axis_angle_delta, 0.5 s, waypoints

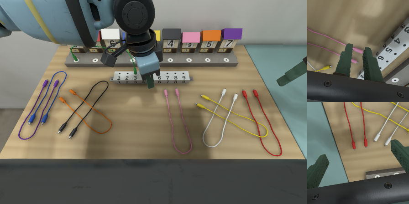R 428 -391 185, 8 1 -100, -7 100 1, 110. L 474 13 120, -2 -11 -99, 95 30 -5, 20. Base. Head 0 60. Camera 213 0 443, 50 0 -87, 0 -100 0

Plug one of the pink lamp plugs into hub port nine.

right position: 0.0 0.0 0.0
left position: -1.6 -2.0 -0.3; rotation: 0.39 0.02 -0.92 32.9
base: 0.0 0.0 0.0
head: -0.2 -0.1
